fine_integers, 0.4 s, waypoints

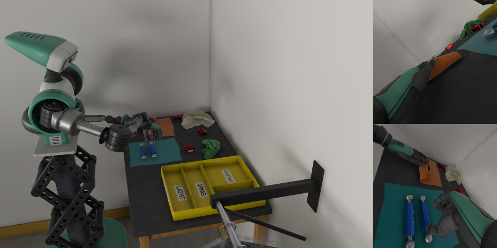R 434 62 81, -1 0 -100, 57 82 0, 45, tips 15 17 124, 21 77 125, 4 77 125, -12 77 121, -27 80 109. L 403 345 -16, 53 1 -85, -85 0 -53, 29, tips 55 -104 74, 27 -143 97, 5 -151 105, -17 -145 97, -40 -124 84. Base. Camera 329 -1633 1069, 16 87 -47, 98 -19 -3
43448,6188,8073,-9426,-29887,-39,4474,1508,1720,12433,2059,7715,12505,380,7674,12485,-1244,7721,12139,-2732,7953,10905,40327,34489,-1623,-19100,18996,-5328,2865,5535,-10377,7415,2661,-14349,9716,461,-15135,10484,-1733,-14486,9704,-3985,-12374,8450,0,0,0

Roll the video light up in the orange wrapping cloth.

43470,6202,8058,-9424,-29884,-37,4490,1517,1698,12434,2056,7721,12502,383,7680,12481,-1241,7727,12135,-2726,7972,10903,40801,34533,-1879,-19140,19041,-5291,2958,5558,-10372,7396,2664,-14318,9732,422,-15287,10031,-1725,-14489,9700,-3999,-12481,8366,8,-3,-1
